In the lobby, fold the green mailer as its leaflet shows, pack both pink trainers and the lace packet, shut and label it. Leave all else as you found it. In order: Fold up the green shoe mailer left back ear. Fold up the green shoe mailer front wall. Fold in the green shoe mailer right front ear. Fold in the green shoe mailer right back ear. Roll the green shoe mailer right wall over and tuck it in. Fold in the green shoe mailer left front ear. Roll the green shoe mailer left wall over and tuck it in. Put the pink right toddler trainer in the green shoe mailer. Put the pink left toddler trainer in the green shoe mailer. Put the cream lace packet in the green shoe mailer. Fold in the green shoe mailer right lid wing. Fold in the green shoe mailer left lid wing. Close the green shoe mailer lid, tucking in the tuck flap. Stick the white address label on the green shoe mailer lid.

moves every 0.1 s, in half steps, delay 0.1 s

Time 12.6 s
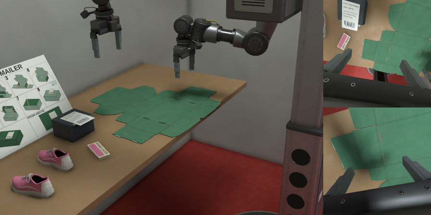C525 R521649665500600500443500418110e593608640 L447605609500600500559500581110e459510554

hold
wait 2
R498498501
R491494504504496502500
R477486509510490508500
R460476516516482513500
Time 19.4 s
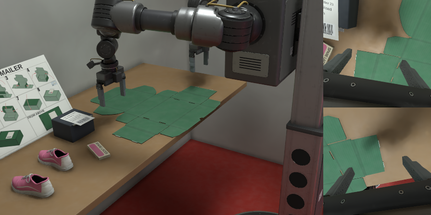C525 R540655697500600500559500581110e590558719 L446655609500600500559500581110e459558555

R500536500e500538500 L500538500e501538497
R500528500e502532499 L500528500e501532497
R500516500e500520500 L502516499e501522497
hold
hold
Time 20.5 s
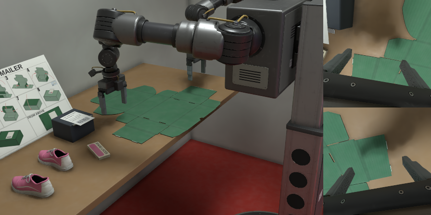C525 R535663691500600500558500581104e583568716 L447662609500600500559500581108e459568554

R422506408 L500506500500500500460
R428512413500500500496e411510438 L503504501500500500460
R439536425e421526438 L503506501500500500460
R452562441e439544450 L503516501500500500460e497504499
R472570466 L502538503500500500465e501524509
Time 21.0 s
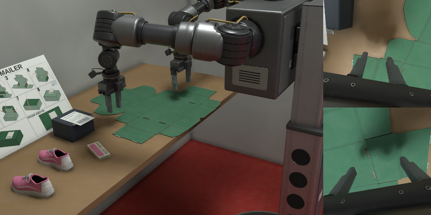C525 R516666668500600500558500581100e559571701 L447664609500600500559500581035e459569554

R489564488 L506558508e504540517
R501546502 L506568508
R499528503 L504560509
R502524499 L504544502
R502520499 L502516499501500502500
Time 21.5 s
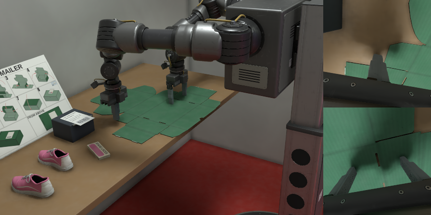C525 R512680664500600500558500581100e554581696 L448677610500600500559500581000e460577558

R502526499 L500502500
R502532499
R502534499
hold
hold
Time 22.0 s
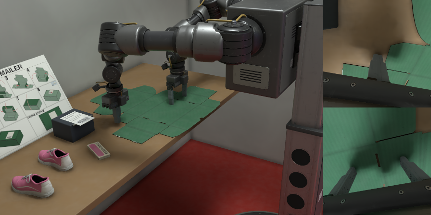C525 R512680664499600500558500581100e554582696 L448678610499600500559500581000e460579558

hold
hold
L493504505
L492506506
hold
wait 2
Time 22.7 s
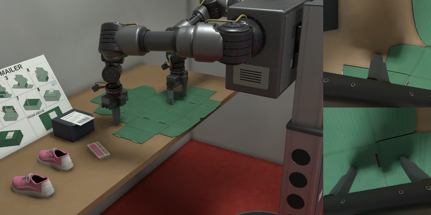C525 R512680664499600500558500581100e554582696 L448679610499600500559500581000e460579559

R502532499 L501510509
R502530499 L504518512
L505518514
L501512512
L502508511
L504508512
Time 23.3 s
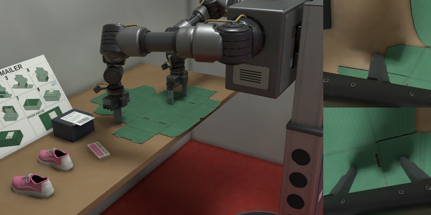C525 R512680664499600500558500581100e554582696 L449681612499600500559500581000e461581561

L505508514
L506508515
L506506515
L505502514
L504496512500500500500
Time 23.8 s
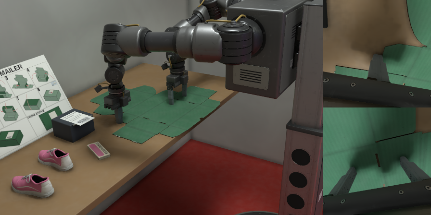C525 R512680664499600500558500581100e554582696 L450681613499600500558501581000e462581562

L504488512498500501500
L506478515502502499500
L507474517505502497500
L509470520507500493500
L511468524509500492500
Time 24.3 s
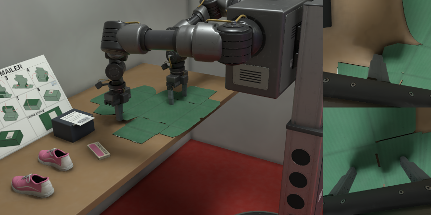C525 R512680664500600500558500581100e555582697 L450677614498600499559502581000e462578563

L518468529513502491500
L521472534515502490500
L524476539512500489500
L529482546510500490500
L535490554505502494500
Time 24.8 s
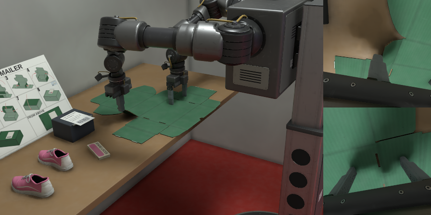C525 R512680664499600500558500581100e555582697 L453668618504600507558492581000e460574559

L535496554500502500500
L533500555493500505500
L536510556490500507500
L537526557488500508500
R502530499 L532540551488500508500
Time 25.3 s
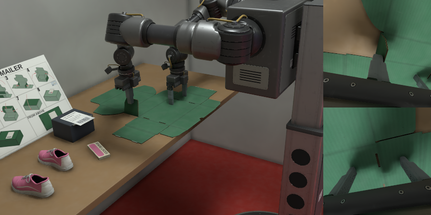C525 R512680664499600500558500581100e555582696 L463666631503600505559494581000e466574571

L524550542
R502524499499500498477 L517556532
R503494498499502498500 L509552520
R508460490499508498460 L504542512500500500500
R522444465500532500460 L501522504
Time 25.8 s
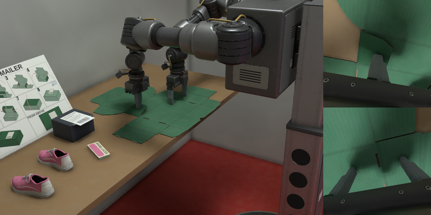C525 R513680664500600500558500581099e554582696 L469677640500600500559500581000e476582585

R542450437500558500460e497480499
R557478417500578500474e485482486 Le502502506
R560494410500586500474 L501508497
R564498405499590498500 L495484489
R565500404499590498486e457492452 L486456476
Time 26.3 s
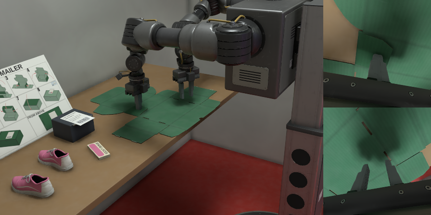C525 R523671649499600500590501544030e552577695 L469678641499600500559500581000e477582586

R565500404499590498500e449486440 L469440458
R566500401500592500484 L460446442
R567506403499592498500e444498415 L454472432
R559514413499586498500e446500411 L462492434
R536534446499560498500 L512510433
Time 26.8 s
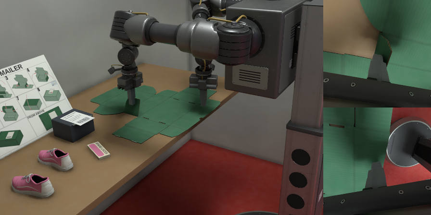C525 R539671624499600500594501467000e541576679 L461668630499600501559500581000e468573574

R513550477499532498500 L568516436499500498523
R501538497 L583518458
L564522480498500501540
L539522497498500501540
L526522502500500500540
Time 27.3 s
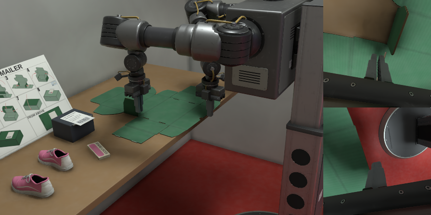C525 R544679617500600500581500442000e537583671 L472671617500600500559500581012e462575564

L519520506499500498540
L517518508499500498540
L517518510500500500534
L516518509500500500531
L515514507
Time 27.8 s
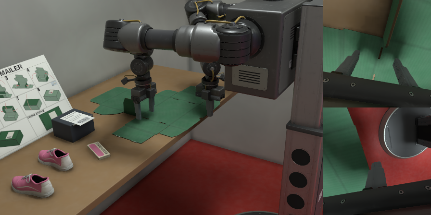C525 R544679617500600500581500442000e537583671 L477676619500600500559500581084e464579567

L511512505
L507514503
L501518502
L500522500
L500522500
